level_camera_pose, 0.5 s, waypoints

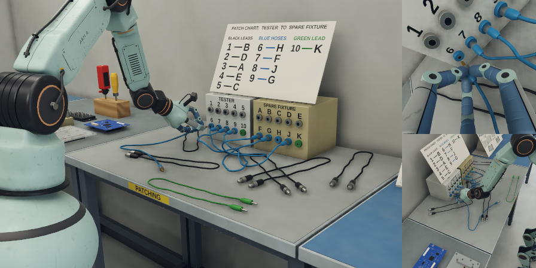R -20 358 1426, 67 56 49, -24 79 -57, 7, tips 0 -11 146, 11 3 143, -12 2 144. Base. Camera 415, -1 26 97, 100 4 0
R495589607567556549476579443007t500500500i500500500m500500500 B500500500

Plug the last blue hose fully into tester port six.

R497589608566556550476579443000t500503499i486497492m514497493
